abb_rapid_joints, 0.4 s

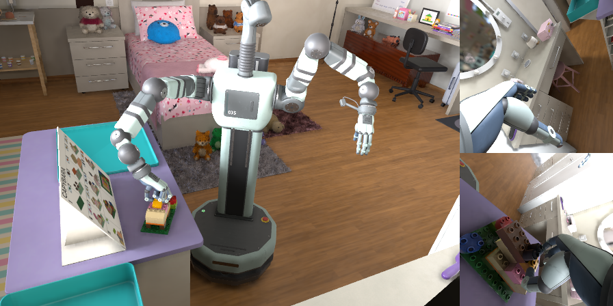R joints 113 17 -9 59 -57 -40 -74, 597 -227 865, 23 1 -97, -6 100 -1, 17, tips 13 19 91, 14 58 92, 6 38 53, -9 36 47. L joints 154 3 -86 121 -71 -20 -37, 324 459 1041, 0 0 -100, -100 0 0, 81, tips 13 10 103, 18 -89 104, 3 -90 105, -11 -90 102. Torso joints 662. Base. Camera 1516 100 1688, -84 -8 -53, -14 99 6
T_ROB_R: MoveAbsJ [113.0,17.3,-8.6,59.2,-56.8,-39.9,-74.2], vmax, fine, tool0;
T_ROB_R: g_MoveTo 16.5;
T_ROB_R: Set_thumb [13.4,18.8,90.7];
T_ROB_R: Set_index [14.0,58.4,91.6];
T_ROB_R: Set_middle [5.5,37.6,53.1];
T_ROB_R: Set_ring [-9.1,36.5,46.8];
T_ROB_L: MoveAbsJ [154.2,3.1,-86.3,121.3,-70.9,-20.3,-37.0], vmax, fine, tool0;
T_ROB_L: g_MoveTo 80.6;
T_ROB_L: Set_thumb [12.6,10.3,103.3];
T_ROB_L: Set_index [17.7,-89.0,104.3];
T_ROB_L: Set_middle [3.3,-89.5,105.3];
T_ROB_L: Set_ring [-10.6,-90.1,102.1];
Set_torso [661.9];
Set_base [0.0,0.0,0.0];

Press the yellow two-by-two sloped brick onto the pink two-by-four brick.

T_ROB_R: MoveAbsJ [112.4,16.9,-8.9,59.1,-56.1,-39.2,-74.3], vmax, fine, tool0;
T_ROB_R: g_MoveTo 1.3;
T_ROB_R: Set_thumb [14.4,30.9,85.7];
T_ROB_R: Set_index [17.0,44.4,85.6];
T_ROB_R: Set_middle [5.5,37.1,53.3];
T_ROB_R: Set_ring [-9.0,36.6,46.8];
T_ROB_L: MoveAbsJ [154.1,3.1,-86.2,121.2,-70.9,-20.2,-36.9], vmax, fine, tool0;
